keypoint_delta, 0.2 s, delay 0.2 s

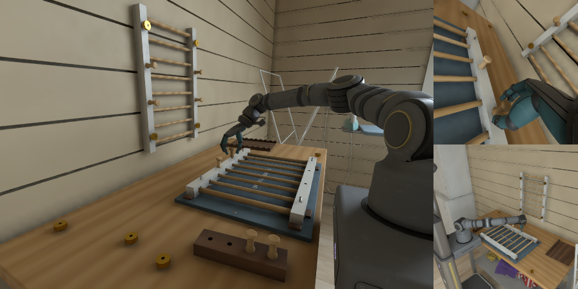R 63 235 822, 0 100 0, -99 0 -13, 30, tips 13 18 104, 20 61 105, 5 60 105. Base. Camera 309, 0 24 97, 100 0 0

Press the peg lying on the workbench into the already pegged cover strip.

R500500500490500499510500501t500505500i500495500m500495500
